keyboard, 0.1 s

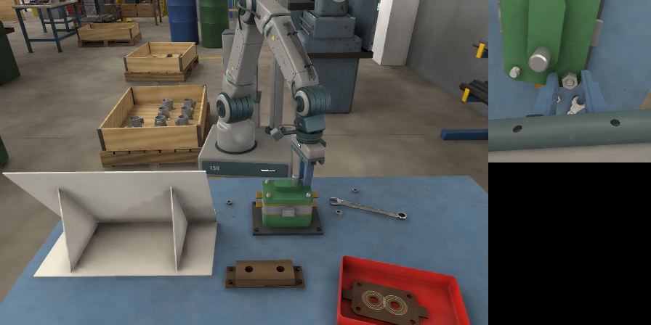R 161 518 790, 0 100 0, -26 0 97, 26. Base. Camera 635, -1 51 86, 100 1 0

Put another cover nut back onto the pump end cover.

> r13
